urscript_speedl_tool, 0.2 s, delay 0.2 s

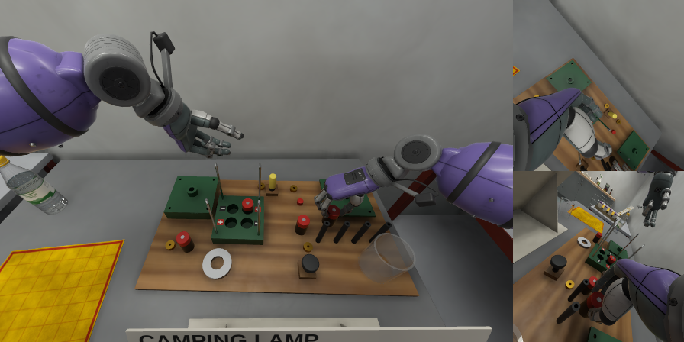R 197 447 277, -1 100 0, -100 -1 9, 26, tips 15 24 124, 24 64 126, 6 66 125, -10 40 61. L -57 273 341, 87 48 10, 48 -80 -36, 51, tips 15 -14 125, 24 -80 126, 6 -80 126, -10 -40 66. Base. Head 0 47. Camera 1288, 0 73 68, 100 0 0

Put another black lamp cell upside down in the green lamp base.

speedl(in_tool([-0.027, 0.154, -0.200, -0.72, 0.24, 0.22]), a=5) # right
rq_move(227) # right
set_thumb([0.000, 0.005, 0.000]) # right
set_index([0.000, 0.000, 0.000]) # right
set_middle([0.000, 0.000, 0.000]) # right
set_ring([0.000, 0.000, -0.005]) # right
speedl(in_tool([0.078, 0.113, -0.058, -1.10, 0.38, 0.12]), a=5) # left
rq_move(117) # left
set_thumb([0.000, 0.000, 0.000]) # left
set_index([0.000, 0.000, 0.000]) # left
set_middle([0.000, 0.000, 0.000]) # left
set_ring([0.000, 0.000, 0.000]) # left
set_base([0.000, 0.000, 0.00])
set_head([0.00, 0.00])
